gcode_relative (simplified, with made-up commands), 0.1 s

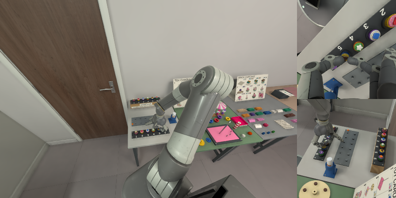R 381 -233 46, 0 0 -100, 92 38 0, 7, tips 0 -19 158, 30 114 166, 0 12 160, -30 116 164. Camera 11 111 825, 64 -41 -66, -54 -84 0

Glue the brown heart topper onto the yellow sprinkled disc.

G91 G1 X0.8 Y-2.3 Z-2.1 A0.0 B0.0 C0.0 S4.3
